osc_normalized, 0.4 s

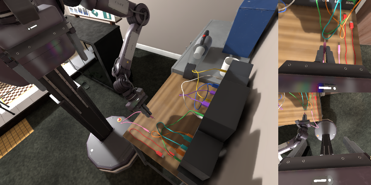R 308 -5 495, 0 0 -100, 0 -100 0, 110. L 376 179 64, 66 1 -75, 1 -100 0, 8. Base. Camera 627 -61 676, -49 41 -77, 77 61 -16

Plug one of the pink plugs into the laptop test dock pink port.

[0.001, 0.003, 0.000, 0.000, 0.000, 0.000, -1.00, 0.031, 0.488, 0.242, 0.002, 0.015, 0.014, 1.00, 0.000, 0.000, 0.000]
